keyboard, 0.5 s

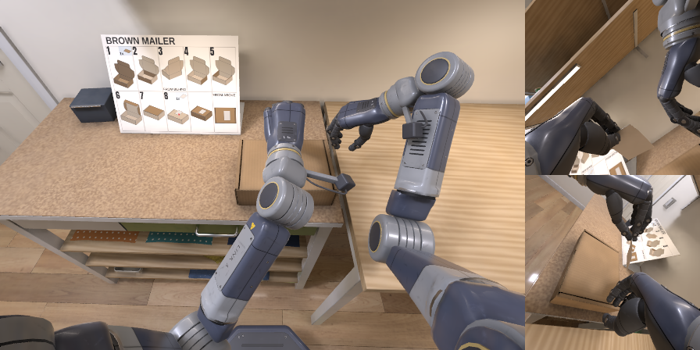R 205 426 438, 4 99 12, -93 0 36, 20, tips 15 29 125, 21 64 126, 4 64 125, -13 65 122, -27 67 109. L 57 345 433, 1 57 82, -7 82 -57, 0, tips 15 -40 124, 21 -50 125, 5 -51 126, -13 -47 121, -27 -49 110. Base. Head 0 51. Camera 1371, 0 78 63, 100 0 0

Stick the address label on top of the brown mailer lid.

R> a15 f2 w1 L> d4 f30 s3 q2 l2 B 0 1 0.0
